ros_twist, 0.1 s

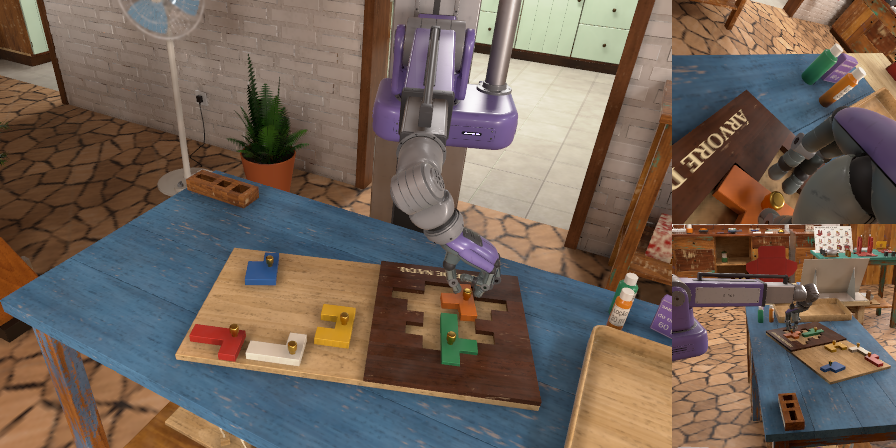R 612 96 52, 0 0 -100, -10 99 0, 22, tips 15 29 122, 24 67 123, 6 65 123, -8 32 78, -18 33 70. Camera 1398 -34 661, -83 -11 -54, -15 99 3

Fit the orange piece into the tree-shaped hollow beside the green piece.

twist: {linear: {x: 0.001, y: 0.009, z: -0.017}, angular: {x: 0.00, y: 0.00, z: 0.00}}
gripper: {position: 0.013}
thumb: {thumb_x: 0.000, thumb_y: 0.000, thumb_z: 0.000}
index: {index_x: 0.000, index_y: -0.009, index_z: 0.000}
middle: {middle_x: 0.000, middle_y: -0.014, middle_z: 0.000}
ring: {ring_x: 0.000, ring_y: 0.000, ring_z: 0.000}
little: {little_x: 0.000, little_y: 0.000, little_z: 0.000}
